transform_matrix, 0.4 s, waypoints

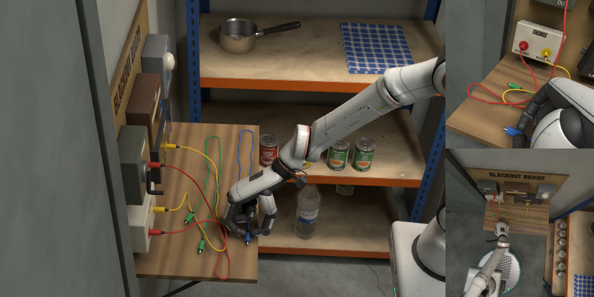R 559 1 0, -2 35 -94, 100 5 -1, 0, tips 25 51 154, 26 79 157, 9 61 96, -14 57 86, -30 57 77. Base. Camera 492 1005 1160, 10 -75 -65, -99 -14 1
matrix: -0.040 0.999 -0.023 0.559 0.937 0.045 0.346 0.001 0.346 -0.008 -0.938 0.000; gripper: 0.000; thumb: 0.025 0.051 0.154; index: 0.026 0.079 0.157; middle: 0.009 0.061 0.096; ring: -0.014 0.057 0.086; little: -0.030 0.057 0.077
base: 0.000 0.000 0.000

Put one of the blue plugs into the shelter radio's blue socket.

matrix: 0.076 0.997 -0.005 0.564 0.922 -0.068 0.382 -0.015 0.381 -0.034 -0.924 0.032; thumb: 0.025 0.053 0.153; index: 0.026 0.077 0.156; middle: 0.009 0.063 0.091; ring: -0.015 0.060 0.082; little: -0.030 0.059 0.074
